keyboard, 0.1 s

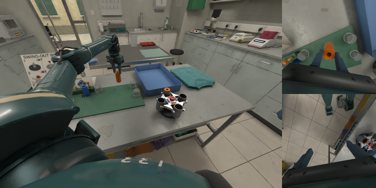R 351 159 86, 0 100 0, -82 0 57, 110. L -176 334 639, -1 100 1, 93 1 -38, 38. Base. Head 35 41. Camera 492, 0 66 76, 100 0 0

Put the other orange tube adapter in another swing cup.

L> d15 r13 s11 x38
